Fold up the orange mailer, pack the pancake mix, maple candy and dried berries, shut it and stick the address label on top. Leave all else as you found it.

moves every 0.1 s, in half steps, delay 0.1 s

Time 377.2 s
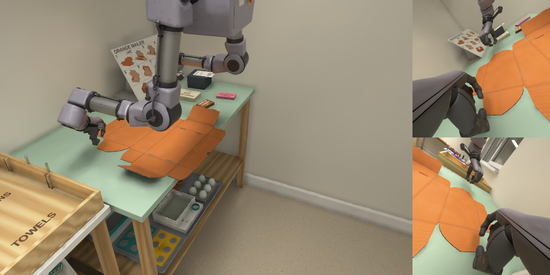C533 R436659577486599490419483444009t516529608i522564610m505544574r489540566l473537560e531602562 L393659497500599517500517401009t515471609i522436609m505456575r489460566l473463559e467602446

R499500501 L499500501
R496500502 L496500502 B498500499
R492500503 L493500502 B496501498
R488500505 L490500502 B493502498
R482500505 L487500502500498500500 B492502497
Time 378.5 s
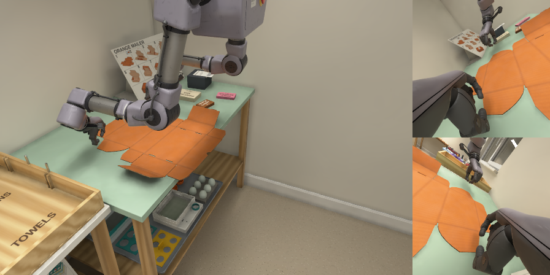C533 R435659578486599490418483445009t516529608i522564610m505544574r489540566l473537560e529602558 L393659497500599517501517401009t515471609i522436609m505456575r489460566l473463559e466601444

R464500511 L472500507500498500500 B483504494
R465500509501498501500 L471498506500496500500 B484503494
R467500511501498501500 L475500507 B484503494
R468500512500498500500 L475500507501498501500 B485503494
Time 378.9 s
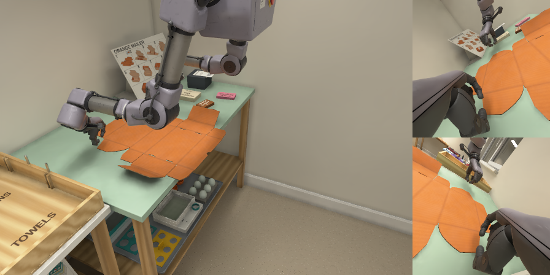C533 R436659577485598490418483445009t516529608i522564610m505544574r489540566l473537560e527601556 L393659497500599517501517401009t515471609i522436609m505456575r489460566l473463559e466599443

R469500510500498500500 L475500507501498501500 B485503495
R471500509500498500500 L476500506500498500500 B487503495
R474498509 L479498506500498500500 B487503495
R478498507500498500500 L482500505 B489502496
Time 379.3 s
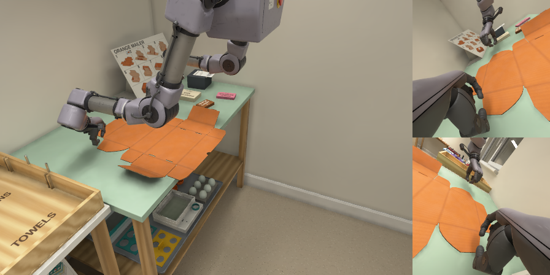C533 R436660577486598490418483445009t516529608i522564609m505544574r489540566l473537560e526600554 L394659497500598518500518402009t515471609i522436609m505456575r489460566l473463559e465597442

R481500507 L485500502499498501500 B491502497
R483500507 L488500505 B493502497
R486498504 L489498504500498500500 B494501497
R490500502 L493500502 B495501498
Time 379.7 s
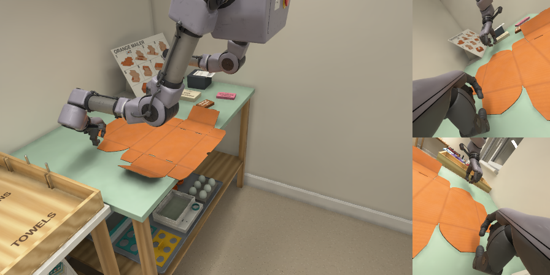C533 R436659577485598490418482445009t516529608i522564610m505544574r489540566l473537560e526598554 L393659497499599517500517401009t515471609i522436609m505456575r489460566l473463559e465596442

R497502503501498499500 L499502501
hold
R497498500 L497498500
hold
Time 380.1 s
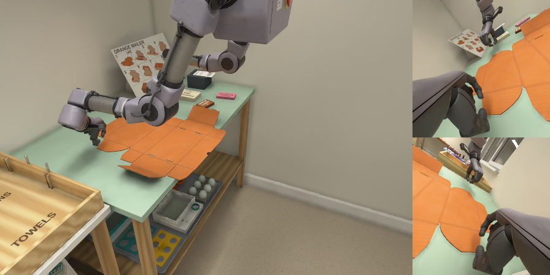C533 R436659577486599491419483444009t516529608i522564610m505544574r489540566l473537560e525598553 L394659497500598517501517402009t515471609i522436609m505456575r489460566l473463559e465596442

hold
hold
hold
R498526496 L500526506
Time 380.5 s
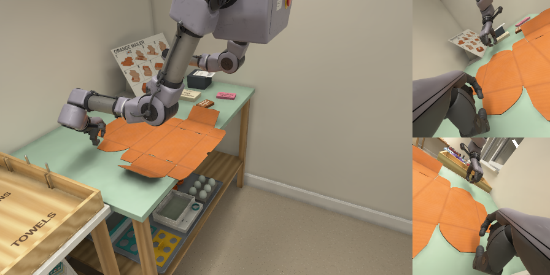C533 R436659577486599491419483444009t516529608i522564610m505544574r489540566l473537560e525598553 L394659497500598517501517402009t515471609i522436609m505456575r489460566l473463559e465596442

R497550495 L501552511500502500500
R497554495499502501500 L502556510
R497544497 L500546506
R500534500 L501534501
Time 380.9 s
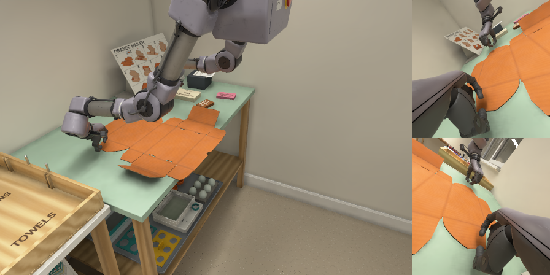C533 R435669576485598490418482445009t516529608i522564610m505544574r489540566l473537560e522597554 L394669499500598517500517402009t515471609i522436609m505456575r489460566l473463559e461593445

R500526500 L501524501
R499516499 L500516503
R498508496 L500510506
R498504493 L503504505
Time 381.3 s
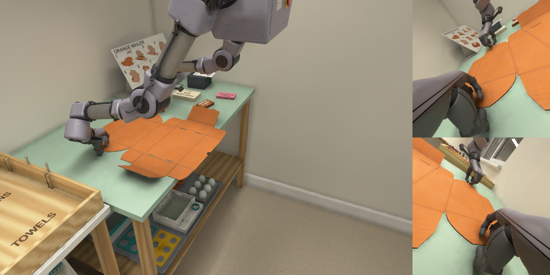C533 R435673576485598490418482445009t516529608i522564609m505544574r489540566l473537560e520596554 L394673499500598517500517402009t515471608i522436609m505456575r489460566l473463559e459592447

R497502492 L508504509
R495502490 L509504511
R495502490 L508502509
R497500492t499500501 L506502505t501499500
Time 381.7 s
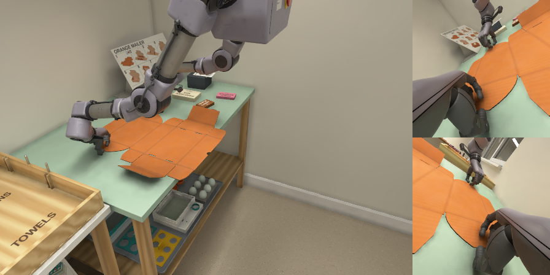C533 R434673574486598490418483445011t516528608i522564610m505544574r489540566l473537560e519596553 L395673501500599517500517401010t514472608i522436609m505456575r489460566l473463559e460592448

R499498492t500502501 L504504504
R498492493497500503500
R500486494496500504500t501504500 Lt502497500
R498480496495500506500
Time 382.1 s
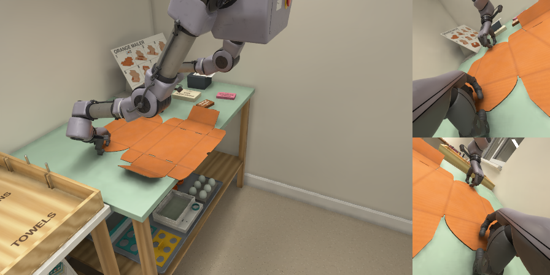C533 R434672573484598490419481445013t514526610i522564610m505544574r489540566l473537560e520597553 L395673501500599517500517401011t514473608i522436609m505456575r489460566l473463559e460592448

R500476494492500509500t502506498 Lt503496500
R498474493491500513500t503507498
R496472489490500515500t503508497 Lt503495500
R492470485490500515500t504509497
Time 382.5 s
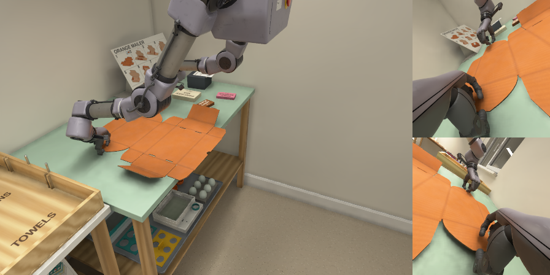C533 R433666573477596485420472446014t513525610i522564610m505544574r489540566l473537560e524598554 L395673501500599517500517401011t515473609i522436609m505456575r489460566l473463559e460592448

R490470481491500510500t504510496 Lt503494500
R489474477497500500500t504510496
R487480475504500493500t504510497 Lt503493499
R496498489501500499500t504508498
